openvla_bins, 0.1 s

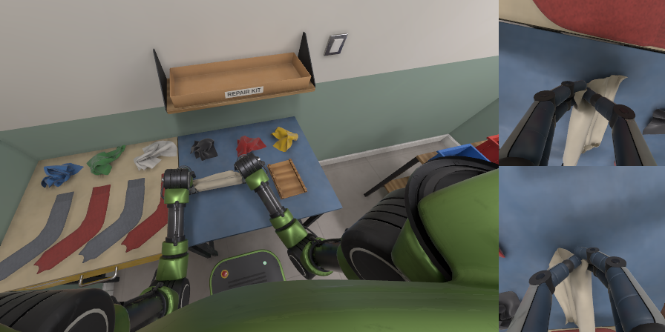R -18 58 860, 0 52 85, 22 83 -51, 0, tips 0 -7 145, 12 -3 145, -12 7 149. L -262 107 829, 0 53 85, -31 -81 50, 0, tips 0 7 145, 12 -2 145, -12 -6 148. Base. Camera 1604, 0 -52 -85

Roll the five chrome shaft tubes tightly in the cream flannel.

128 125 122 128 128 128 1 128 128 128 128 128 128 128 128 128 128 125 122 128 128 128 0 128 128 128 128 128 128 128 128 128 128 128 128
